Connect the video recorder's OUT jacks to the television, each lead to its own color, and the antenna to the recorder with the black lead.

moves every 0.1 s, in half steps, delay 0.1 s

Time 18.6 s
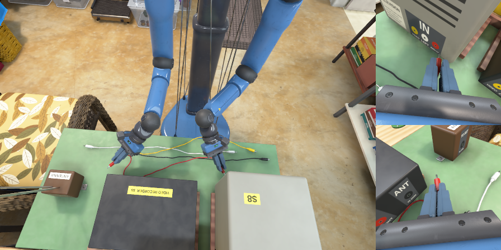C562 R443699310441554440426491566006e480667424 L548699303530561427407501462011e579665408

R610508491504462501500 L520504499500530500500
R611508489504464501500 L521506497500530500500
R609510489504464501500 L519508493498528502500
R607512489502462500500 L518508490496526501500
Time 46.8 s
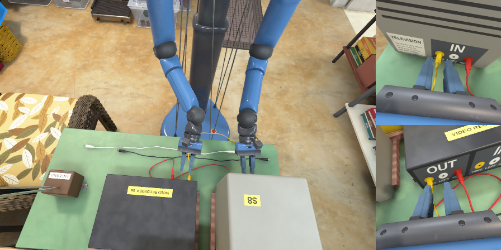C562 R504699302481560423403501525024e483645419 L574699300511557419401507492024e589645422

R408494519502538500500 L491498519505464509500
R400496522500538502500 L487500520505464507500
R393498525500536502500 L483500522503464507500
R391500525500538502500 L481502524501464504500
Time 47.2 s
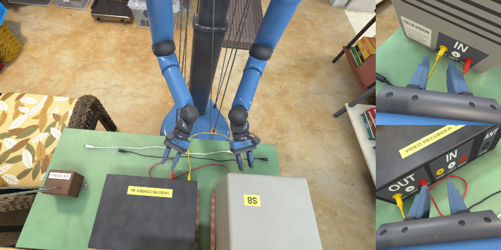C562 R483698307460561432414500551036e481645422 L571698305527562426406501466036e587645419

R391502525497538504500 L480506525502462502500
R391504525497538504500 L478506525500462502500
R391506527500538502500 L476506527500464500500
R393506527500536502500 L475508531502464500500
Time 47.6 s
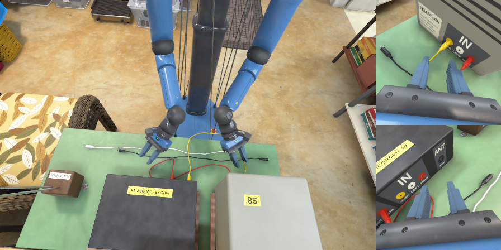C562 R456699314439560448435500576036e481645422 L566699311548562438422499438036e582644411

R393508527499536504500 L475506531500462500500
R393510529499538504500 L475506531500462498500
R395510530500538502500 L475508531500464498500
R399510530500536502500 L477508531500464498500
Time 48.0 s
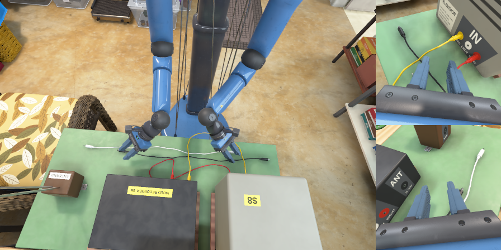C562 R435700320427558464455499590036e480645417 L561701317563562452440500420036e573642403

R405512531500536502500 L481508532500464500500
R413510530500538502500 L483510532500464500500
R421510529498538502500 L486512530502464500500
R432510527498536502500 L488510527502468500500
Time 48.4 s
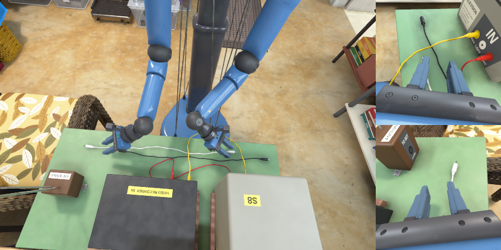C562 R414703327419557486482500598036e477644408 L557703325574561471464500407036e564638395

R446510523500528500500 L493510521500472500500
R463508517500520500500 L496508518500478502500
R482504510500512500500 L497504510
hold
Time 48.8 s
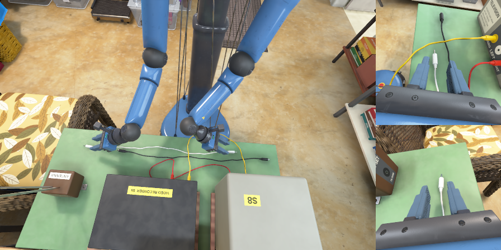C562 R403705331418557502502500600036e473642402 L555705329578561486482500402036e560635390

hold
hold
hold
hold
